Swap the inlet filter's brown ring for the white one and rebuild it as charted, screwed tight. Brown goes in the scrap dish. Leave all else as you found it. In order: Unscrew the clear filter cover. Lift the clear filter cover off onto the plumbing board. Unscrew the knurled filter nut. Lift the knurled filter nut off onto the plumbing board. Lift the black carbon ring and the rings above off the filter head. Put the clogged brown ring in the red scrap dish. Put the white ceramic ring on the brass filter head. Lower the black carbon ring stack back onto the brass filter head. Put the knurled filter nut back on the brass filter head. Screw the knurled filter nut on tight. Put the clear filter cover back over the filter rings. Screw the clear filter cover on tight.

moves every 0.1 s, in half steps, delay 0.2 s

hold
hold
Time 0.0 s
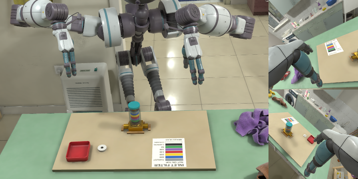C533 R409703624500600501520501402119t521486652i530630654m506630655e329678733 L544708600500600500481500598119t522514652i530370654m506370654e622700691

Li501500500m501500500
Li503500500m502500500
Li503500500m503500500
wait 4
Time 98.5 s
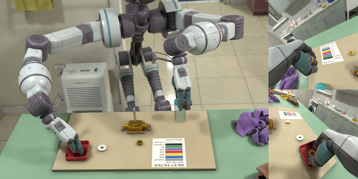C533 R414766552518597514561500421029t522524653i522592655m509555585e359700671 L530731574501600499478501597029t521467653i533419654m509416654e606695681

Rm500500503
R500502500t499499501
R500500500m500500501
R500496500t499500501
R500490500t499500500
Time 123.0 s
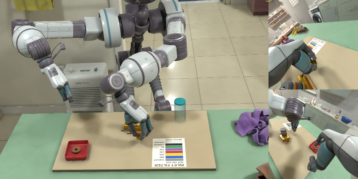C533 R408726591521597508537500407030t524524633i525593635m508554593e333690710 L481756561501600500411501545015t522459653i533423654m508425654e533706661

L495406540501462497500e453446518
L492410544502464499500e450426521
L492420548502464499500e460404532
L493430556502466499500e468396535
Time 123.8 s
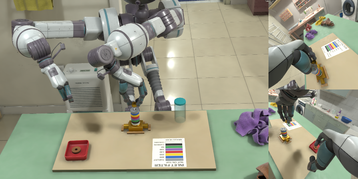C533 R408726591521597508537500407030t524524633i525593635m508554593e333690710 L478727580501600499400501495015t522459653i533423654m508425654e519678669

L499514516503472501500e467498509
Le479504503
hold
hold
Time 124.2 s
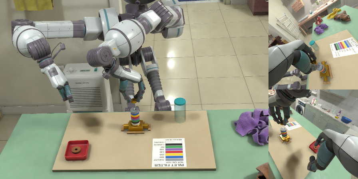C533 R408726591521597508537500407030t524524633i525593635m508554593e333690710 L478728587501600500404501472015t522459653i533423654m508425654e514670674

hold
L500504500
L500510500
L500512500
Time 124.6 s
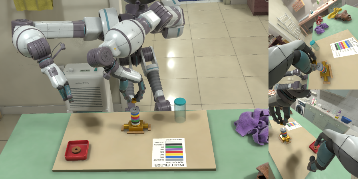C533 R408726591521597508537500407030t524524633i525593635m508554593e333690710 L478728587501600501404501472015t522459653i533423654m508425654e513670674

L502512499
L502510499e508508494
L500510500e509512491
L500510500
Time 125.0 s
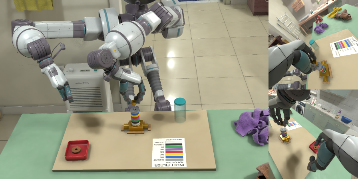C533 R408726591521597508537500407030t524524633i525593635m508554593e333690710 L478731587501600501404501473015t522459653i533423654m508425654e514671673

L500512500
L500512500
L500512500
L500510500e506510493
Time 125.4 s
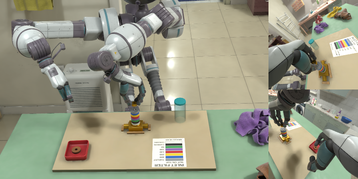C533 R408726591521597508537500407030t524524633i525593635m508554593e333690710 L478733587501600501404501472015t522459653i533423654m508425654e515673672

L500510500e510512493
L500512500
L500512500
L500510500
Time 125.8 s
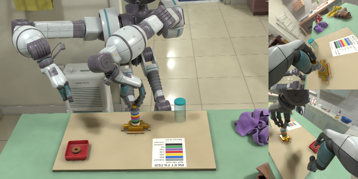C533 R408726591521597508537500407030t524524633i525593635m508554593e333690710 L478735587501600501404501472015t522459653i533423654m508425654e516675671

L500512500
L500500500
hold
hold
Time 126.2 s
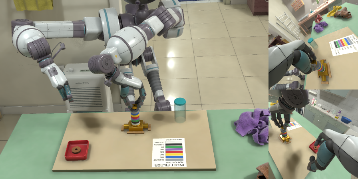C533 R408726591521597508537500407030t524524633i525593635m508554593e333690710 L478737587501600500404501472015t522459653i533423654m508425653e517675671

hold
hold
hold
L499500498
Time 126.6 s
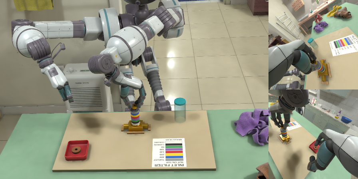C533 R408726591521597508537500407030t524524633i525593635m508554593e333690710 L478736587501600501404501472015t522459653i533423654m508425654e517675671

L500500496
hold
L503502501
hold
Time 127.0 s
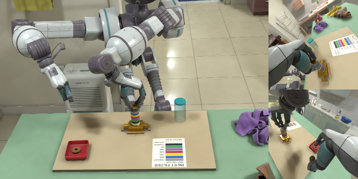C533 R408726591521597508537500407030t524524633i525593635m508554593e333690710 L478736586501600501404501472015t522459653i533423654m508425654e517676671

L502500504
hold
L499502503
L496502502
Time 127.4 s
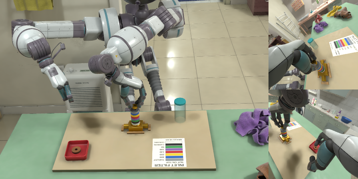C533 R408726591521597508537500407030t524524633i525593635m508554593e333690710 L478736587501600501404501472015t522459653i533423654m508425654e517675671

hold
L496502500t499492498m501503499
hold
L496502497
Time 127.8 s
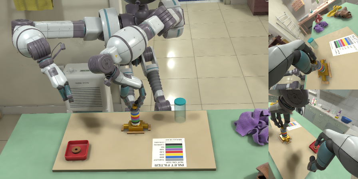C533 R408726591521597508537500407030t524524633i525593635m508554593e333690710 L478736587501600501404501472015t522459653i533423654m508425654e517675671

hold
L501498497
L501498497
L502500499
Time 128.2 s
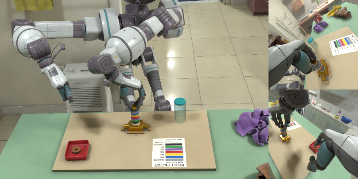C533 R408726591521597508537500407030t524524633i525593635m508554593e333690710 L478737587501600501404501472015t521460653i533423654m509425654e517676670

L503502501t500496499i500501500m500505499
Lt500497499
Lt500499500i501499501m500504499
hold
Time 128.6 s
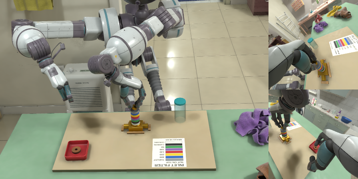C533 R408726591521597508537500407030t524524633i525593635m508554593e333690710 L478736587501600501404501473011t521457652i533427653m510425655e517676670

Li500499500
L500502500t501496499
L500506500t501494498i500501499m499504498
L500510500t501493498i500502499
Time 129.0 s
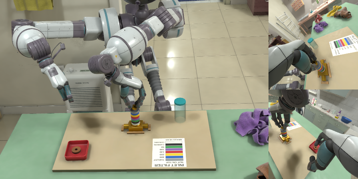C533 R408726591521597508537500407030t524524633i525593635m508554593e333690710 L478736587501600501404501472013t521459653i533426654m510426654e517676670

L499514498t501493498m499505498
L500500500t501492498i500502500
L502500499m500505498
L501502497t500493498
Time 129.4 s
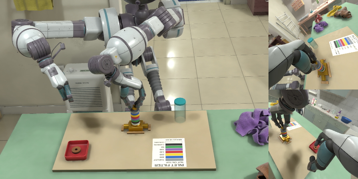C533 R408726591521597508537500407030t524524633i525593635m508554593e333690710 L478737587501600501404501472011t521457652i533427653m509426654e517676670

Lt500493498i499502499m500506498
hold
hold
hold
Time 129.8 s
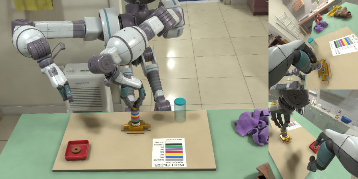C533 R408726591521597508537500407030t524524633i525593635m508554593e333690710 L478737587501600501404501472010t522457652i533427654m509426654e517676670

L502504495
L503504492
L504504494
L505504496
L506504499
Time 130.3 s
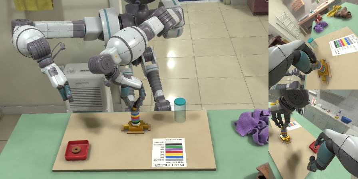C533 R408726591521597508537500407030t524524633i525593635m508554593e333690710 L478737587501600501404501473010t521457652i533427653m509426654e517676670

hold
L504504500
L503504501
L501504502
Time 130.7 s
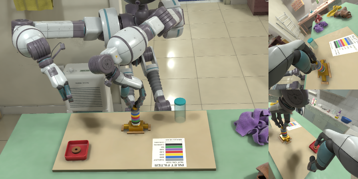C533 R408726591521597508537500407030t524524633i525593635m508554593e333690710 L478737587501600501404501473010t521457652i533427653m509427654e518676670

L502504504
L502504504
L499504503
hold
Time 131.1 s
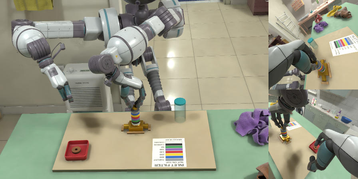C533 R408726591521597508537500407030t524524633i525593635m508554593e333690710 L478737587501600501404501472009t521457652i533427653m509427654e518675670

L498504501
L497504499
hold
L496504497
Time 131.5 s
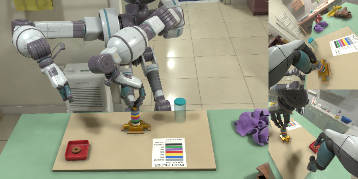C533 R408726591521597508537500407030t524524633i525593635m508554593e333690710 L478737588501600500404501472009t522457652i533427653m509427654e518675670

hold
L496504495
hold
L497506495
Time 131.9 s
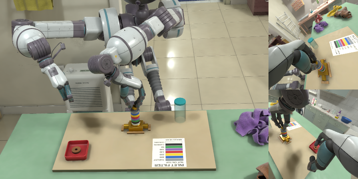C533 R408726591521597508537500407030t524524633i525593635m508554593e333690710 L478737587501600501404501472010t522457652i533427653m509427654e517676670

L499506494
L501506493
L502506495m500507497
L504506498
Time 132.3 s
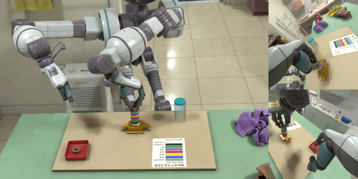C533 R408726591521597508537500407030t524524633i525593635m508554593e333690710 L478737587501600501404501472009t521457652i533427653m509427654e516677670

L504506503
hold
hold
hold
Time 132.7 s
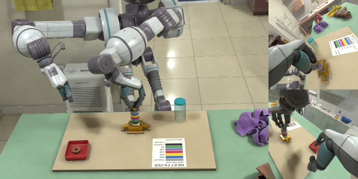C533 R408726591521597508537500407030t524524633i525593635m508554593e333690710 L478737587501600501404501473009t521457652i533427653m509427654e517676670

L501506497
L501510497
L501514497
L501502497
hold
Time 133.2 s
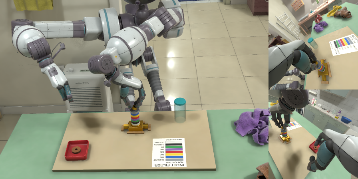C533 R408726591521597508537500407030t524524633i525593635m508554593e333690710 L478737587501600501404501472009t521457652i533428653m509427654e517676670

L501502497
hold
hold
Lt502492498i500501500
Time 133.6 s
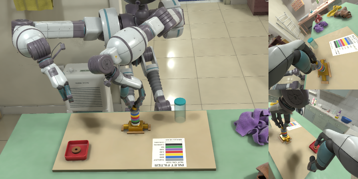C533 R408726591521597508537500407030t524524633i525593635m508554593e333690710 L478737587501600501404501472010t521457652i533428653m509427654e517676670

Lt502493498m499506497
L502502499t501497499i500501500m500503499
L502502499498502501500t499500500i500500499m500499500
L502500499498504501500t499501500i500499500
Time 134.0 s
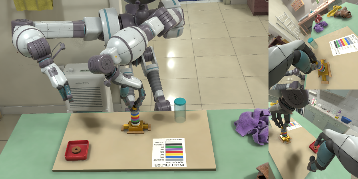C533 R408726591521597508537500407030t524524633i525593635m508554593e333690710 L478737587501600501404501472010t522457652i533428653m509427654e517676670

Li500498500
L500500500500504500500t500501500m500498500e509504496
L500500500t500502500i500497500m500497500
L500500500501502502500t501506500i500494500m500493500
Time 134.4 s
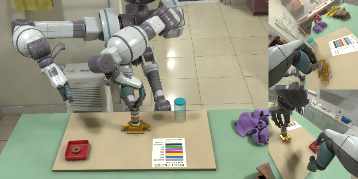C533 R408726591521597508537500407030t524524633i525593635m508554593e333690710 L478737587501600500403500474012t521459652i533427653m509426654e519675670

Lt501511500i500489501m500489500
L500500500500502500500t501508500i501491501
L500500500i501495501
Lt500499501m500500501
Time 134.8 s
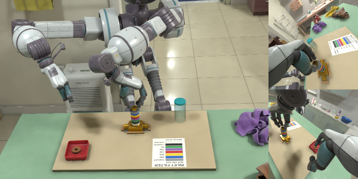C533 R408726591521597508537500407030t524524633i525593635m508554593e333690710 L478736587500600500403500476026t521465652i533420653m509419654e520676670

L500502500t500495501i500503501m500504501
L500506500i500504500
L499508498t500495500i500505500m500506500
L499508498t500495500i500506500m500506500
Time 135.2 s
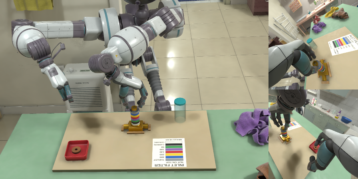C533 R408726591521597508537500407030t524524633i525593635m508554593e333690710 L478737587500600500403500477032t522468653i534415655m509415655e520675670

L499506498500498500500m500506500
L500504500t500496500i500505500m500506500
L500502500500498500500t500501500i500506500m500506500
Lt500498499i500501499m500502499
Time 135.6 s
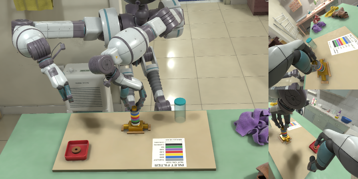C533 R408726591521597508537500407030t524524633i525593635m508554593e333690710 L478738587500600500403500476019t522462654i534422655m509423655e520676669

Lt500492498i499502499m500502498
Lt501487496i499504498m499504497
Lt501485496i499506498m499506497
hold
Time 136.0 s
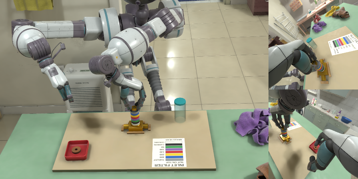C533 R408726591521597508537500407030t524524633i525593635m508554593e333690710 L478738587500600500403500475017t521462653i534424655m509425655e520677669

L503502501500506500500t501488497
L503502501500526500500m500505498e532492494
L503502501500552500500e570494489
L503504501500580500500e609508482
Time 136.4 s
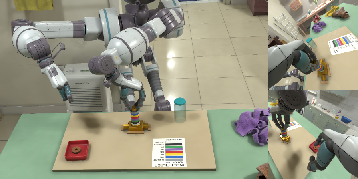C533 R408726591521597508537500407030t524524633i525593635m508554593e333690710 L478738587500600500403500477014t522460653i534424654m509426654e520676669

L502502499501600502500e636530478
L502502499501610502500e641532484
L502502499501610502500
L502502499499610503500e631516507
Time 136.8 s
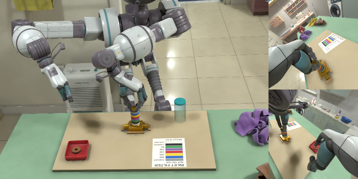C533 R408726591521597508537500407030t524524633i525593635m508554593e333691710 L478738587501600501404501527014t522460653i534424654m509426654e539678667

L502502499499612503500
L502502499501612502500
L502502499501610502500e615538519
L502502499502604504500
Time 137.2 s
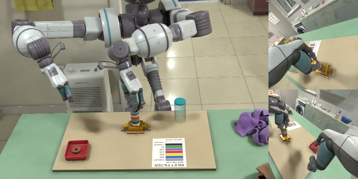C533 R408726591521597508537500407030t524524633i525593635m508554593e333691710 L478738587501600500451500587014t522460653i534424654m509426654e566682668

L502504499502600504500e579552513
L500504500500592504500
L500504500500586504500
L500504500502584504500e521558497
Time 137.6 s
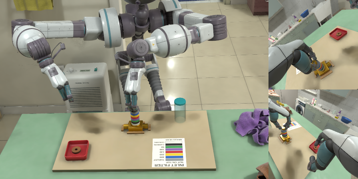C533 R408726591521597508537500407030t524524633i525593635m508554593e333691710 L478738587502600501524499597014t522460653i534424654m509426654e584690671

L499504498501584502500
L499504498501582502500
L499504498503584501500t500494498i499503499m500502499e461578479
L499504498503588501500t501500500i500499500m500500501
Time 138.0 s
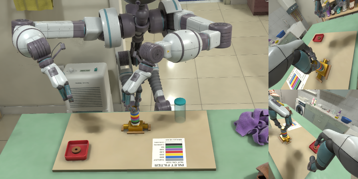C533 R408725591521597508537500407030t524524633i525593635m508554593e333690710 L478738587501600500575500566014t522460653i534424654m509426654e589701670

L499504498503590501500t500501500m500499500e417552470
L500502500502578499500i500499500
L498502501502554499500t499501500m500499500
L500502500502508499500i500499500m500498500
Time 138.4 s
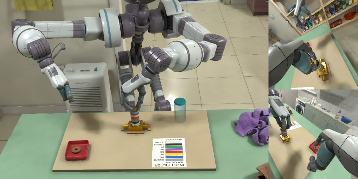C533 R408726591521597508537500407030t524524633i525593635m508554593e333690710 L478738586500600499599500512017t522461653i534423654m509425654e578714665

L501502502502464499500t500504500i500495500m500494500
L503500501499434498500t500508500i500491500m500490500
L501498502499420498500t500509500m500491500e573482523
L501498502498414501500t500505500
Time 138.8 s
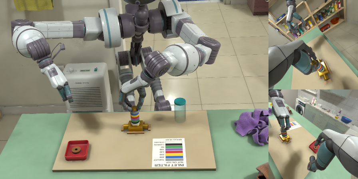C533 R408726591521597508537500407030t524524633i525593635m508554593e333690710 L478739587500600500600500501022t522464653i534421654m509422654e574716664

L498498501498414501500t500501500
L500500500498414501500
L500500500498414501500e511480506
L500498500498410501500e492498497
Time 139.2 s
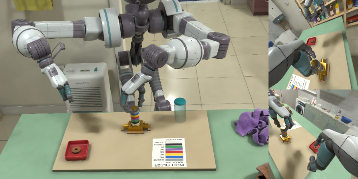C533 R408726591521597508537500407030t524524633i525593635m508554593e333690710 L478738587501600501583499556037t521471653i534414654m509413654e586711668

L498498501497408499500
L497500499497402499500
L497498499497398499500t500497500i500501500m500502500e437460483
L498498501498392496500t500498500i499500500m501500500
